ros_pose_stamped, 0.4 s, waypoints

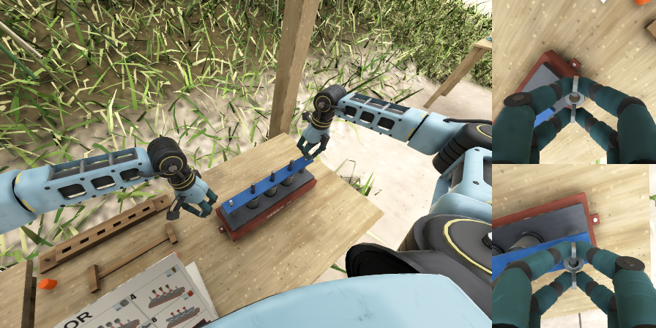R 468 -415 185, 1 0 -100, -4 -100 0, 0, tips 18 -7 130, 19 7 131, -19 7 131, -19 -7 130. L 392 0 181, -12 -15 -98, 58 79 -19, 0, tips 18 8 130, 19 -6 130, -19 -8 130, -19 7 130. Base. Camera 126 -29 676, 59 -23 -77, -36 -93 0
right_pose: {position: {x: 0.4681, y: -0.4152, z: 0.1850}, orientation: {x: -1.000, y: 0.020, z: -0.004, w: 0.000}}
right_gripper: {position: 0.0000}
right_thumb: {thumb_x: 0.0184, thumb_y: -0.0073, thumb_z: 0.1304}
right_index: {index_x: 0.0186, index_y: 0.0068, index_z: 0.1308}
right_middle: {middle_x: -0.0186, middle_y: 0.0069, middle_z: 0.1306}
right_ring: {ring_x: -0.0186, ring_y: -0.0072, ring_z: 0.1304}
left_pose: {position: {x: 0.3922, y: -0.0004, z: 0.1809}, orientation: {x: -0.309, y: -0.946, z: 0.091, w: 0.032}}
left_gripper: {position: 0.0000}
left_thumb: {thumb_x: 0.0185, thumb_y: 0.0085, thumb_z: 0.1302}
left_index: {index_x: 0.0186, index_y: -0.0057, index_z: 0.1302}
left_middle: {middle_x: -0.0186, middle_y: -0.0077, middle_z: 0.1303}
left_ring: {ring_x: -0.0186, ring_y: 0.0066, ring_z: 0.1305}
base: {forward: 0.0000, left: 0.0000, turn_left: 0.000}

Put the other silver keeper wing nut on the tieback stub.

right_pose: {position: {x: 0.4681, y: -0.4149, z: 0.1852}, orientation: {x: -1.000, y: 0.022, z: -0.002, w: -0.001}}
right_thumb: {thumb_x: 0.0185, thumb_y: 0.0109, thumb_z: 0.1211}
right_index: {index_x: 0.0186, index_y: -0.0230, index_z: 0.1117}
right_middle: {middle_x: -0.0186, middle_y: -0.0216, middle_z: 0.1113}
right_ring: {ring_x: -0.0186, ring_y: 0.0217, ring_z: 0.1105}
left_pose: {position: {x: 0.4109, y: -0.0858, z: 0.2144}, orientation: {x: -0.180, y: -0.979, z: 0.096, w: 0.019}}
left_gripper: {position: 0.0001}
left_thumb: {thumb_x: 0.0184, thumb_y: -0.0105, thumb_z: 0.1199}
left_index: {index_x: 0.0186, index_y: 0.0232, index_z: 0.1103}
left_middle: {middle_x: -0.0186, middle_y: 0.0207, middle_z: 0.1117}
left_ring: {ring_x: -0.0186, ring_y: -0.0215, ring_z: 0.1111}
base: {forward: -0.0001, left: 0.0002, turn_left: 0.000}
